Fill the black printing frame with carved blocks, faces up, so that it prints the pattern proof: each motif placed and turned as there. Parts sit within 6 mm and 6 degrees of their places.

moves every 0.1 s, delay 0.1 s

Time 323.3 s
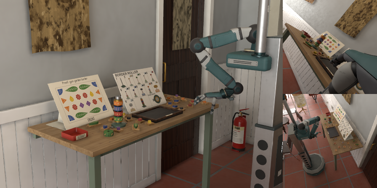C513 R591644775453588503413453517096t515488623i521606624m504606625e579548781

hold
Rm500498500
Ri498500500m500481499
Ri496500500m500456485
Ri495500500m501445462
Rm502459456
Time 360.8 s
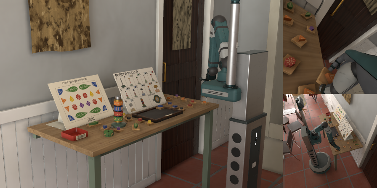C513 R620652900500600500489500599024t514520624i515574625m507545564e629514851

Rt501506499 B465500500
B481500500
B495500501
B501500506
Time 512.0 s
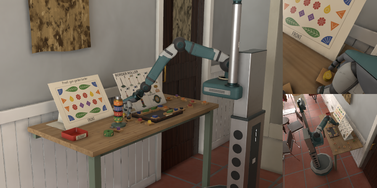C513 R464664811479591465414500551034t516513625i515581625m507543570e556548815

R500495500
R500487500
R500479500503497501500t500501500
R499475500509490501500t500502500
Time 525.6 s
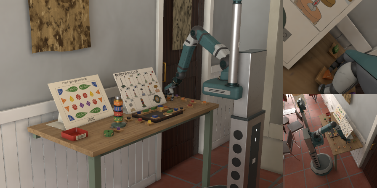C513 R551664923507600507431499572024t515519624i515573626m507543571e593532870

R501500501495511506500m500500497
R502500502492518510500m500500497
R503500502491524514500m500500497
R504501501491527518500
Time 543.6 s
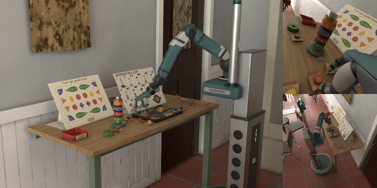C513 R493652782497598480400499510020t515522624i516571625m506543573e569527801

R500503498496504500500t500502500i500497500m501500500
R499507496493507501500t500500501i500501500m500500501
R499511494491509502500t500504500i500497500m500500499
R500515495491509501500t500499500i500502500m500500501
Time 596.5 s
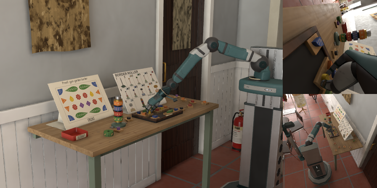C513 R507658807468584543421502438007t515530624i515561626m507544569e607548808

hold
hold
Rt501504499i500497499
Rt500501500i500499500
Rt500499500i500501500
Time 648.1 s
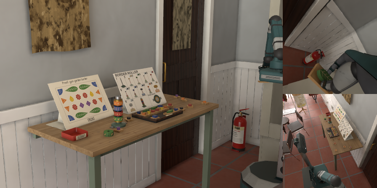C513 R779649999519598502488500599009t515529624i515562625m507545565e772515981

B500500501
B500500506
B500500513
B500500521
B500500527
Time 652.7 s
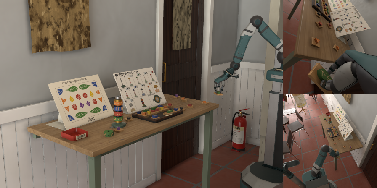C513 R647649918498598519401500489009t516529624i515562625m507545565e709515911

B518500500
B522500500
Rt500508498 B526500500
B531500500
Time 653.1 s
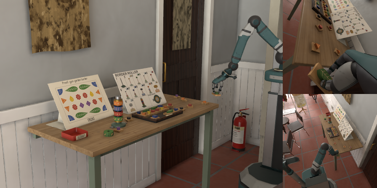C513 R640649911498598519401500489009t516529624i515562625m507545565e702515903

B535500501
B538500501
B542500500
B546500500
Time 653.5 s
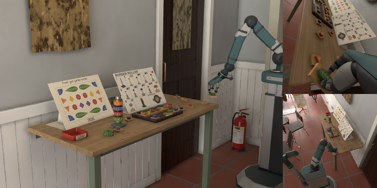C513 R630649900498598519401500489009t515529624i515563625m507545565e694515894

B550500500
B553500500
B556500500
B558500501
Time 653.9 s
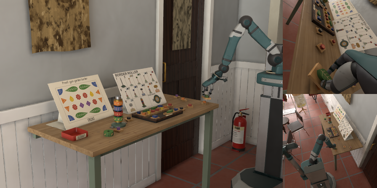C513 R615649883498598519401500489009t515529624i515563625m507545565e680515878

B561500501
B564500500
B566500500
B568500501
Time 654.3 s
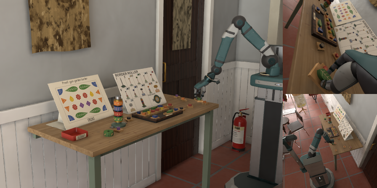C513 R594649860498598519401500489009t515529624i515563625m507545565e657515853

B570500501
B572500500
B572500500
B573500500
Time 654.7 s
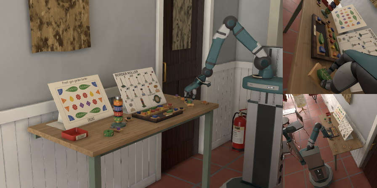C513 R573649837498598519401500488009t515529624i515563625m507545565e636515830

B574500501
B575500501
B574500501
B574500500
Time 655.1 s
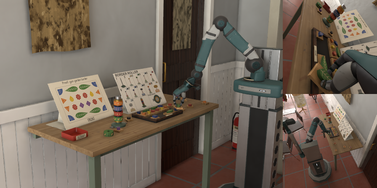C513 R551649812498598519401500488009t515529624i515563625m507545565e614515805

B574500500
B573500500
Rt499508498 B572500501
B571500501
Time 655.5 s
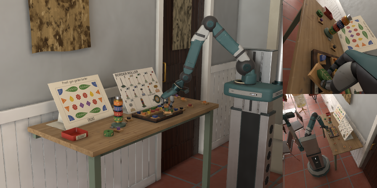C513 R529649788498598519401500488009t515529624i515563625m507545565e592515781

B570500500
B568500500
B566500500
B563500501
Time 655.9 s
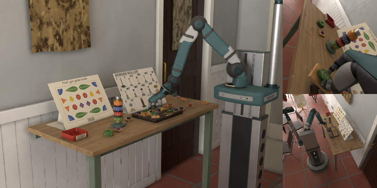C513 R509649766498598519401500488009t514530624i515563625m507545565e572515759

B560500501
B558500500
B556500500
B552500500
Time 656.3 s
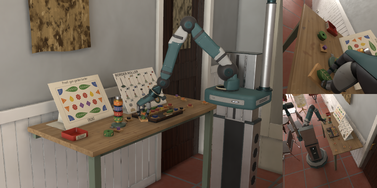C513 R494649748498598519401500488009t514530624i515563625m507545565e559515744

B549500500
B545500500
B541500501
B537500501
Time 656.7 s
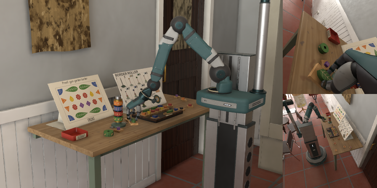C513 R479649731498598519401500488009t514530624i515563625m507545565e541515724

B534500500
B530500500
B525500500
Rt501508498 B521500500
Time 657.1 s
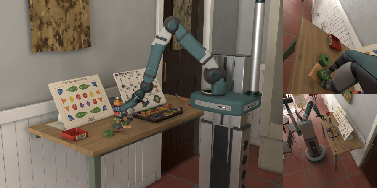C513 R470649722498598519401500488009t514530624i515563625m507545565e534515716

B517500500
B512500500
B507500500
hold
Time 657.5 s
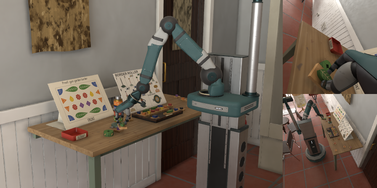C513 R466649717498598519401500488009t514530624i515563625m507545565e529515710

hold
hold
hold
R509500499
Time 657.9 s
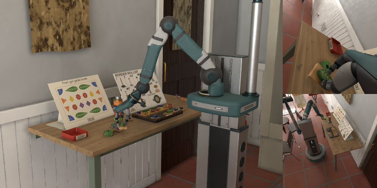C513 R466649717497598519401500488009t514530624i515563625m507545565e529515710

R518500501500501500500
R523499515500504500500
R523499531500509500500
R520500545500512500500
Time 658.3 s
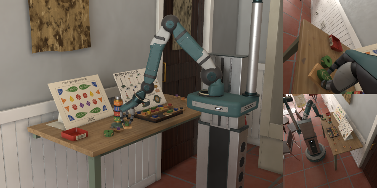C513 R475649723499598519400500495009t514530624i515563625m507545565e532513713

R518501555500514500500
R518500558500515500500
R521500558500516500500
R525500557500516500500
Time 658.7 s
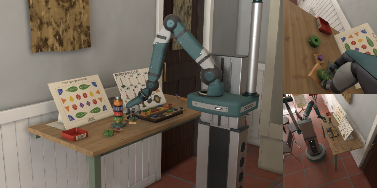C513 R483649746503598518401499517009t514530624i515563625m507545565e535513724

R528500557501515499500
R530500555501515499500t502508498
R533500553501515500500
R537499551501516500500
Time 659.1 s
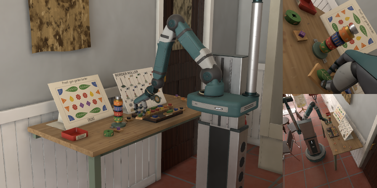C513 R496649768507598517408500539009t515530624i515563625m507545565e542513735

R540499549500516500500
R543500546500516499500
R545500544501515499500
R544500539501514500500
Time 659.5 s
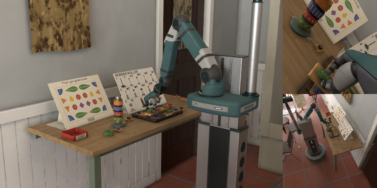C513 R511649785511598515418500557009t515530624i515563625m507545565e548513742

R541500532501513500500
R533500524500510499500
R524500516500506499500
R513500509501503499500
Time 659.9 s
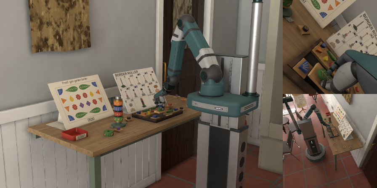C513 R527649797513598513430500571009t515530624i515563625m507545565e557513749

R506500504
hold
hold
R496504500501498499500
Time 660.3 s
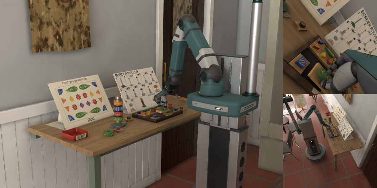C513 R529649798514598513430500572009t515530624i515563625m507545565e558513750

R491509500503495499500
R492512500
R496513500501498500500
R499511499
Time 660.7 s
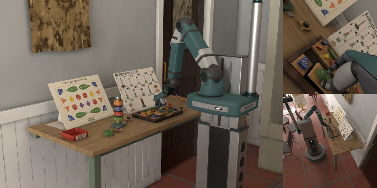C513 R526654798514598517427499568009t515530624i515563625m507545565e554517753

R500509499
R500507498
R501505497
R501504497t500508498
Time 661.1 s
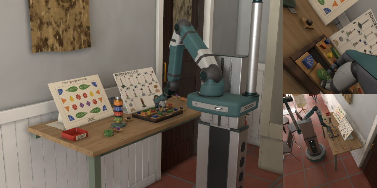C513 R526657797514598517426499568009t515530624i515563625m507545565e553519755

R501503498
hold
R501501499
hold
hold
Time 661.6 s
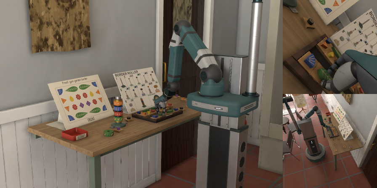C513 R526658797514598517426499568008t515531624i515564625m507545565e552520756

Rt500505499i501493499
Rt500502500i500498500
Rt500499500i500501500
Rt500496500i500503499
Rt500496500
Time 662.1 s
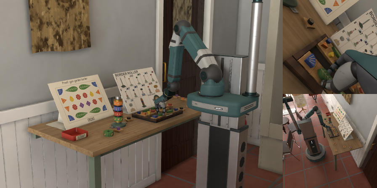C513 R526658797514598517426499568010t515530624i515565626m507545565e552520756

Ri500502500
hold
Rm500500502
R500499500t500499500m500501503
R500496500m500501504
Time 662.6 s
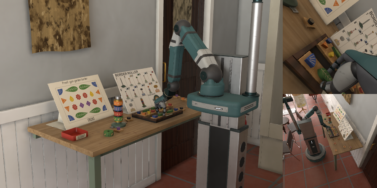C513 R526658797514598517426499568015t515527624i515569626m507545566e552520756

R500492500m500499507
R500487500m500498505
R500484500m499499504
R500485500m499500502
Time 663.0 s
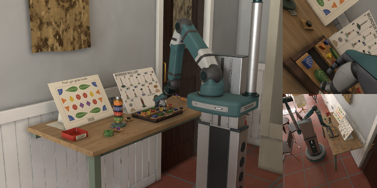C513 R526654797514598517426499568015t515526624i515569626m507543572e554517753

R500489500
Rm500500501
R500499500m500500501
hold
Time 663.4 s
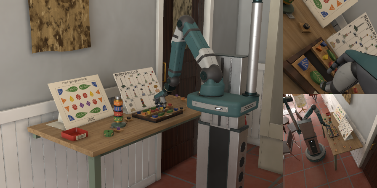C513 R526650797514598517426499568015t515526624i515569626m506543574e556514750

hold
hold
hold
R499499499
hold
R500500500
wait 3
